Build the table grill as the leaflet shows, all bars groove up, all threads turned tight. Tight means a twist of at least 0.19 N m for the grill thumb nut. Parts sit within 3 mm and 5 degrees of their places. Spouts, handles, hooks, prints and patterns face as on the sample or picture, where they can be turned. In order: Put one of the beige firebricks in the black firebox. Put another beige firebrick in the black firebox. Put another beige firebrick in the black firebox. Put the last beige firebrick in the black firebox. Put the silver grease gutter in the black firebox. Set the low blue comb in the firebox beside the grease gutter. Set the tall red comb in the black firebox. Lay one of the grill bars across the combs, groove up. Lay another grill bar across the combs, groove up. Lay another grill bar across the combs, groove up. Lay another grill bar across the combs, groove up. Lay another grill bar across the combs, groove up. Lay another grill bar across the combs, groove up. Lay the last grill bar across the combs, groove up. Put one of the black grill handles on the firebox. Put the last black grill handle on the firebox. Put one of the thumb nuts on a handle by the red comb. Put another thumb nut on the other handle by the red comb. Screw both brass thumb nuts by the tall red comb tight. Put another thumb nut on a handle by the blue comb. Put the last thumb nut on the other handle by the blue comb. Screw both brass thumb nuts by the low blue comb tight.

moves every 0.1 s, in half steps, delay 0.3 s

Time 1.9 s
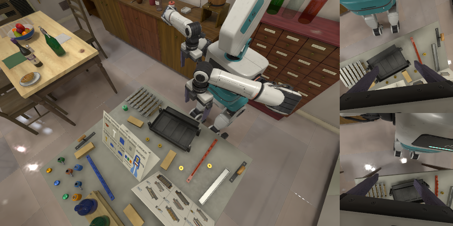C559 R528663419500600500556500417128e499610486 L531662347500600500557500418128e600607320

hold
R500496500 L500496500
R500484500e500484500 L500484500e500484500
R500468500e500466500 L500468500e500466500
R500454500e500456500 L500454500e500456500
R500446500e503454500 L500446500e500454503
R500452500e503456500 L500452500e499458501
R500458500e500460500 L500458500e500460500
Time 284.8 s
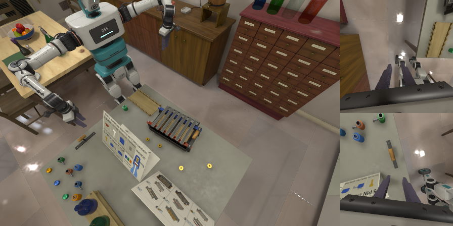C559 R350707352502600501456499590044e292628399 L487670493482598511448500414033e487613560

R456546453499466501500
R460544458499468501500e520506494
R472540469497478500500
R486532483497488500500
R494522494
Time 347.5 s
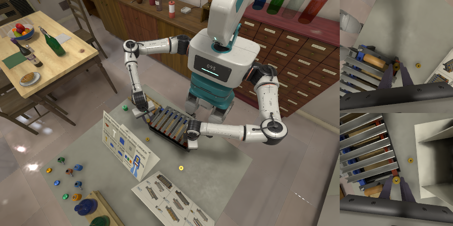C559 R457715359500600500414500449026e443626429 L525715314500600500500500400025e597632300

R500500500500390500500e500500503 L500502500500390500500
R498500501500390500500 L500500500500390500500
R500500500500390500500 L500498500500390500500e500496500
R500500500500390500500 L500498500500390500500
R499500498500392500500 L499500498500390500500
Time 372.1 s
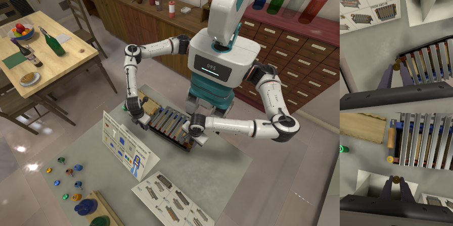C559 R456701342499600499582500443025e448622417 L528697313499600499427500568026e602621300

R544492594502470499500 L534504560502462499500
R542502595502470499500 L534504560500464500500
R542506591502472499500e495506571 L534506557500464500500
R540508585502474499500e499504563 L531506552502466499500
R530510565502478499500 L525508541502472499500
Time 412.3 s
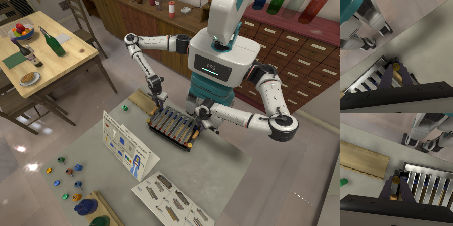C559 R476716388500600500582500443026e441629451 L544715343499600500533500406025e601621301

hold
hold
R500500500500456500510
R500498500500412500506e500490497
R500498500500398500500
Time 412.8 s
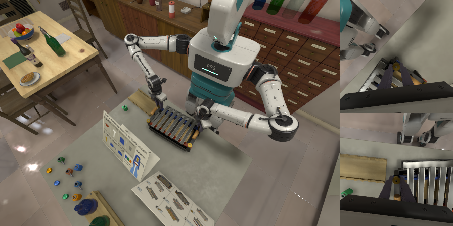C559 R476716388500600500572500431026e441630452 L544715343499600500520500402025e601621301

R500498500500398500500
R500498500500396500500
R500498500500396500500e500492497
R500498500500396500500
R502500499500396500500
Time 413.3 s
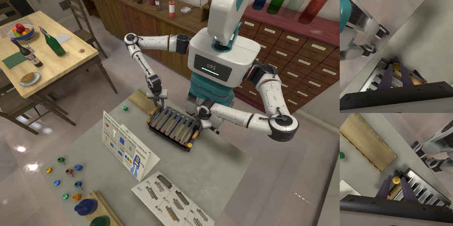C559 R476715388500600500600500504032e441629451 L544715343499600500519500402025e601621301

R500500500500398500500
R499498498500404500500
R500498500500440500500e500494500
R500500500500478500500
hold
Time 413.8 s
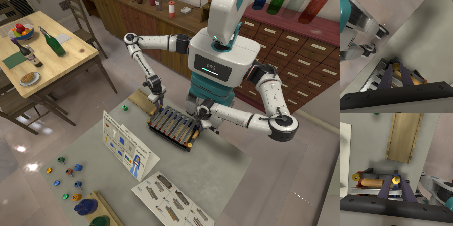C559 R476715388500600501554499584032e441628451 L544715343499600500518500402025e601621301

hold
R500500500500544500468
R500500500500588500500
R500500500500602500500e500500503
R502500499500602500500
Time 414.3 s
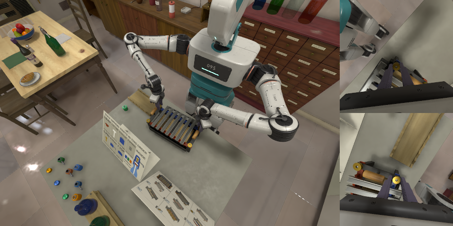C559 R476715388500600501541499591032e441627451 L544715343499600500518500402025e601621301

R502500499500604500500
R500500500500604500500
R500500500500604500500e502502499
R500500500501604502500
R500500500501604502500
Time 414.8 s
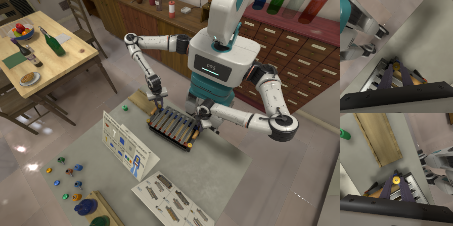C559 R476715388501600500598499519025e441629451 L544715343499600500518500402025e601621301

R500500500500604500500e502500499
R500500500500604500500
R500500500500600500500
R500500500500578500500
R500500500500484500500 L500500500500500500500
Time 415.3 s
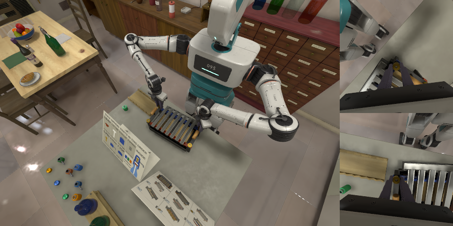C559 R476715388500600500572500431025e441629451 L544715343499600500518500402025e601621301

R500500500500460500500
hold
hold
hold
R500500500500530500500
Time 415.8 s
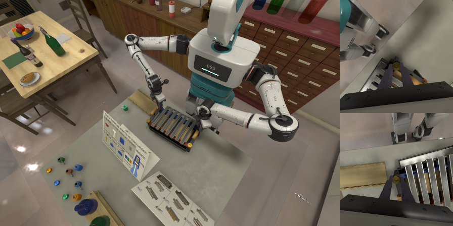C559 R476715388501600500555500417025e441630452 L544715343499600500518500402025e601622301

R500500500500560500500e500494500
R500500500500552500500
hold
hold
hold
hold
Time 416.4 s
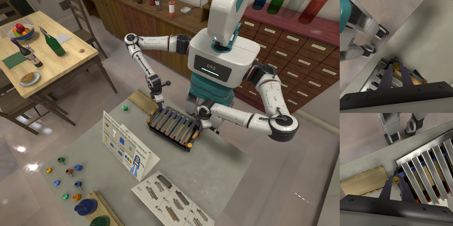C559 R477715388500600500533500405025e441629452 L544715343499600500518500402025e601622301

R500500500500508500510 L500500500500502500510
R500500500500508500507 L500500500500502500507
hold
hold
hold
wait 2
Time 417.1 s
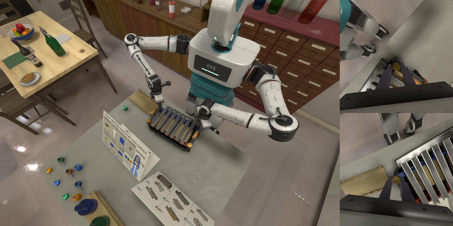C559 R477715388500600500531500405025e441630452 L544715343499600500518500402032e601622301

hold
R500488500 L500490500
R500470500 L500472500
R500448500 L500452500
R500434500 L500436500
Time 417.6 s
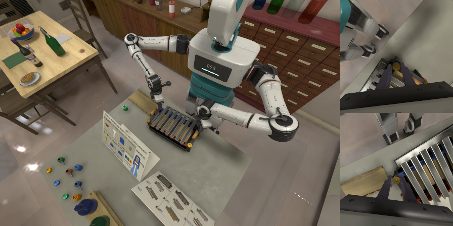C559 R477715388500600500529500404032e441630452 L544715343499600500517500402032e601622301

R494426502 L506432495500496500500
R484424505 L514436485500488500500
R469424508 L524448475502478499500
R451424511 L532464466502470499500
R449434512 L538476460499466498500e563486501
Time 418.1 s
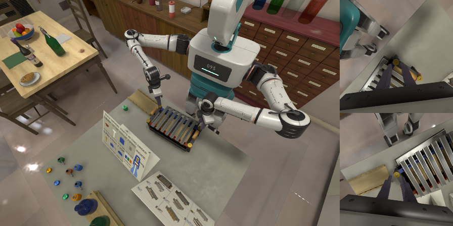C559 R476699388500600500529500404032e442625454 L545700342499600500520500402032e605615301

R460452510 L541482458499466498500e562490504
R475472506 L541484458499466498500e565496504
R490488503 L541484458500464500500e565502507
L541482458500464500500e560502511
L541482458499466498500
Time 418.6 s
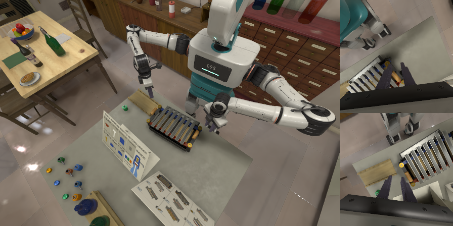C559 R465682391501600500529500404032e443622462 L554692332499600500547500412032e621611302

L540482456499466498500
L540482456500464500500
L541482458502464499500
L541482458500466497500
L539482459499466498500
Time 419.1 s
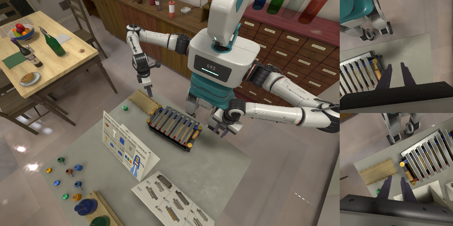C559 R464681391501600500529500404032e443621463 L565687320499600499574500432032e638612304

L539484462499466498500
L532486466499472498500
L523490473500480500500
L514494485500488500500
hold
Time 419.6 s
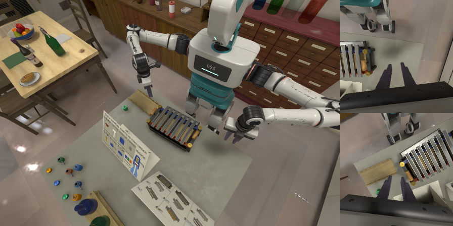C559 R464681391500600500529500404032e443621463 L576682309500600500591500459032e651616309

hold
hold
hold
hold
hold
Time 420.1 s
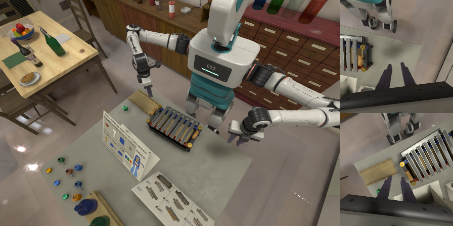C559 R464681391500600500529500404032e443621463 L579681307500600500594500466032e654617310

R509508489500494500495
R521516477498486501500e497492472
R533528464498478501500e496490454
R545534453498472501500e494494438
R550540446498468501500e496496426
R550542443497466502500
R552542442497464502500
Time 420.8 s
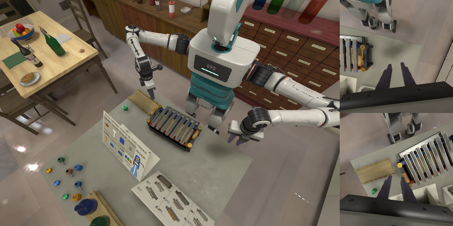C559 R468684386500600500538500407032e443620457 L579681307500600500594500466032e654617310

R553542444497464502500
R553542444497466502500
R551542445497466502500
R550542446496468501500e518512430
R543540451496472501500
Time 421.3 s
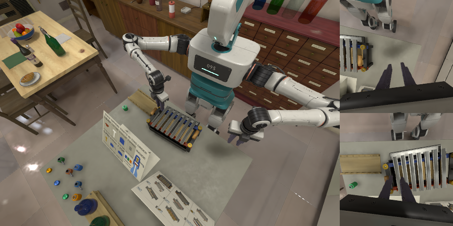C559 R482696371498600498565500424027e443621435 L579681307500600500594500466032e654617310

R526538468498482501500
R512536486500492500500
R504522495
hold
hold
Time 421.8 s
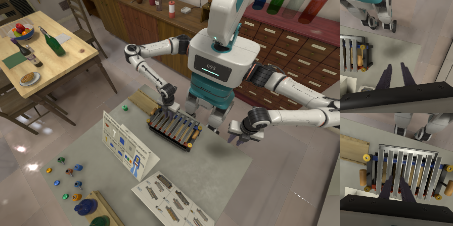C559 R494707358497600496583500444027e448625417 L579681307500600500594500466032e654617310

hold
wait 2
R500512503498498501500
R500522503
R501526502
R499524498
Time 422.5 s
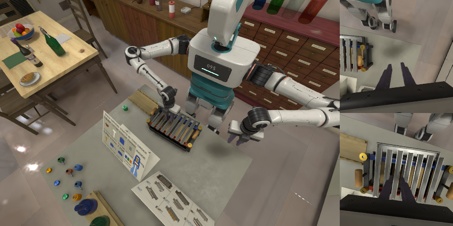C559 R494710358497600496583500445027e448626416 L579681307500600500594500466032e654617310

R500516500
hold
hold
R500500500500500500473
hold
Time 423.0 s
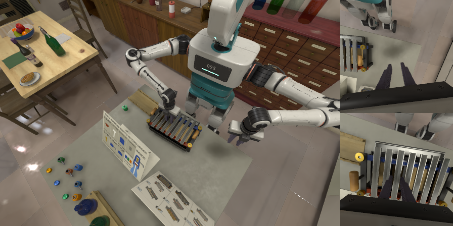C559 R494716358497600495584500446027e448630415 L579681307500600500594500466032e654617310

hold
hold
hold
hold
hold
hold
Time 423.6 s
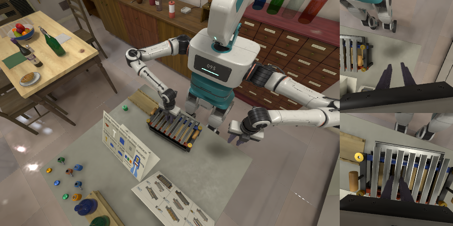C559 R494716358497600495584500446021e448630415 L579681307500600500594500466032e654617310

R499500498
R496500495
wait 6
R498500501500500500510
R498500501500500500506
hold
hold
hold
hold
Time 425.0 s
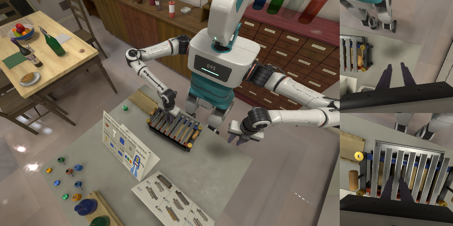C559 R494716357497600495584500446021e448630415 L579681307500600500594500466032e654617310

R502490499
R502472499
R512458493e504474495
R529452482e516470474
R549462469e526476454
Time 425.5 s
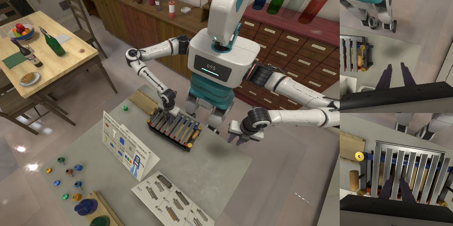C559 R494715357497600495584500446027e448629416 L579681307500600500594500466032e654617310

R571480455500502500500 Le501496502
R581494448
R581504451
R562514462
R535526477
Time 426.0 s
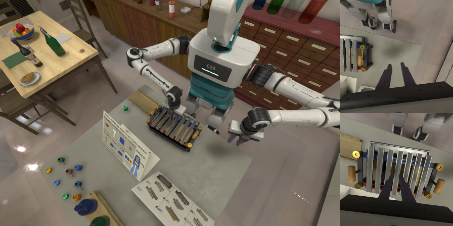C559 R504705351497600495584500445027e453623406 L579681307500600500594500466032e654617310

R513526491
R503514498
hold
hold
hold
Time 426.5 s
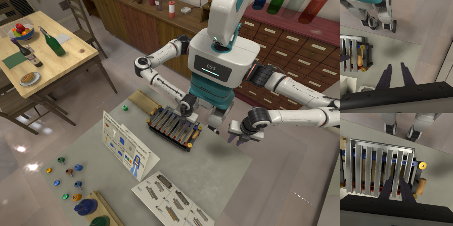C559 R518709342496600495583500445027e463627393 L579681307500600500594500466032e654616310

hold
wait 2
R500512500502500499500
R500522500
R500528500
R500524500
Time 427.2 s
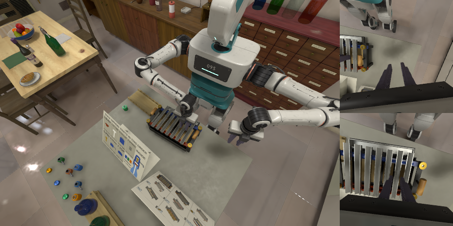C559 R518710342497600495583500445027e463627393 L579681307500600500594500466032e654616310

R500516500
R500504500
hold
R500498500500500500473
R500500500
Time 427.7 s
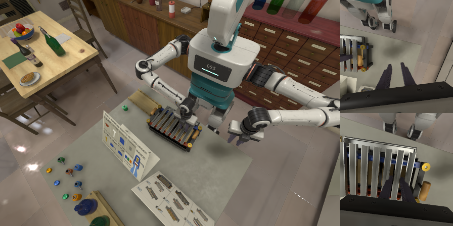C559 R518716342497600495583500445027e463631392 L579681307500600500594500466032e654616310

hold
hold
hold
hold
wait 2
R499500498
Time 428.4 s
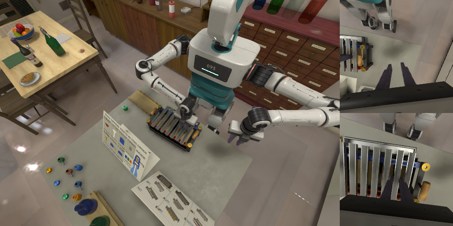C559 R518716342497600495583500445021e464631392 L579681307500600500594500466032e654616310

R498500497
hold
hold
R499500498
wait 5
R500500500500500500510
R500500500500500500506
hold
hold
hold
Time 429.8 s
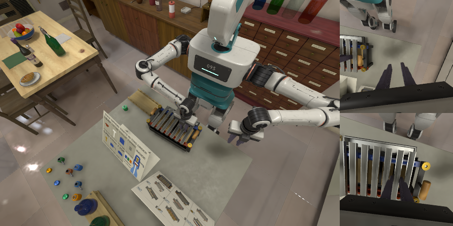C559 R517716342497600495583500445021e464631392 L579681307500600500594500466032e654616310

hold
R500490500
R498472501e498476504
R490454507
R477444519
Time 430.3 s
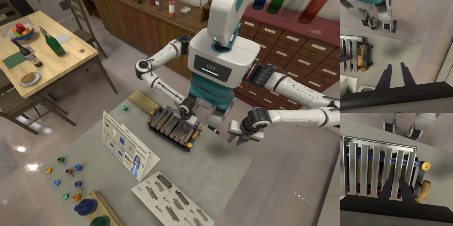C559 R517715342497600495583500445027e464631392 L579681307500600500594500466032e654616310

R456446532
R437456546
R424466556
R421468558
R421466558e457482591
